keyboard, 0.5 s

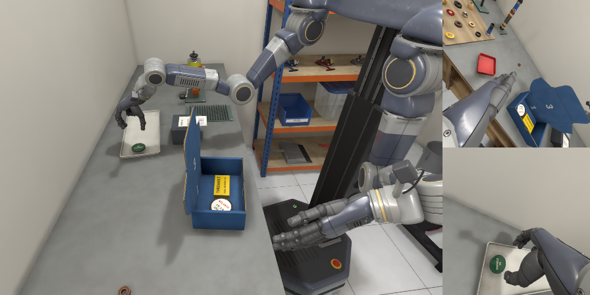R -321 498 768, 0 100 0, -98 0 20, 59, tips 15 10 124, 24 83 125, 7 84 125, -10 40 66, -22 40 59. L 161 400 347, -60 25 76, 60 -48 63, 29, tips 55 -104 74, 27 -143 97, 4 -153 102, -18 -144 97, -40 -123 85. Base. Camera 616, 1 61 79, 100 -1 0

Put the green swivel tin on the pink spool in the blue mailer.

R> a2 f74 s1 z10 thumb 0 -2 0 index 0 2 0 middle 0 2 0 L> x1
